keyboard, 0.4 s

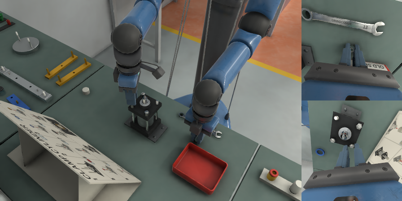R -65 594 549, 0 100 0, -13 0 -99, 18. L 153 735 493, 0 100 0, 81 0 -59, 12. Base. Camera 1599, -1 74 67, 100 1 0

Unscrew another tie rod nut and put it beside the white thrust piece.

R> a1 f4 L> r1 x12
